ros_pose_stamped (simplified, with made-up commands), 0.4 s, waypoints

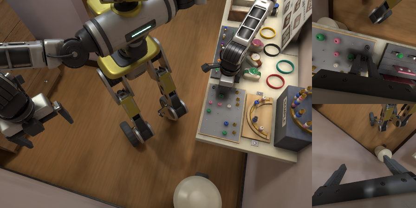R 252 -392 272, 0 0 -100, 0 100 0, 110. L 340 207 23, 0 0 -100, -63 78 0, 21. Base. Camera 627 -238 812, -43 20 -88, 56 82 -9
right_pose: {position: {x: 0.2519, y: -0.3919, z: 0.2716}, orientation: {x: 0.000, y: 1.000, z: 0.000, w: 0.000}}
right_gripper: {position: 0.1100}
left_pose: {position: {x: 0.3403, y: 0.2071, z: 0.0232}, orientation: {x: 0.332, y: -0.943, z: 0.000, w: 0.000}}
left_gripper: {position: 0.0210}
base: {forward: 0.0000, left: 0.0000, turn_left: 0.000}

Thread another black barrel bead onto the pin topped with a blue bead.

left_pose: {position: {x: 0.3403, y: 0.2071, z: 0.0226}, orientation: {x: 0.332, y: -0.943, z: 0.001, w: -0.002}}
left_gripper: {position: 0.0100}
